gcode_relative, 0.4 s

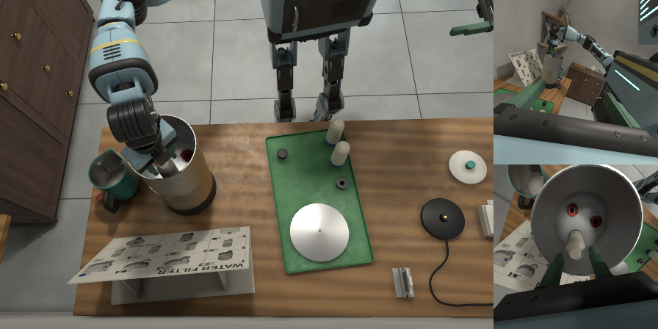R 504 -516 340, 0 0 -100, -59 80 0, 47. L 324 181 470, -7 -99 -9, -99 6 12, 110. Base. Camera 869 -331 1148, -37 1 -93, 18 98 -6

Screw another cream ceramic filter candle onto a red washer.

T1 G91 G1 X3.7 Y43.4 Z35.2 A-0.2 B-3.5 C16.8 S47.1
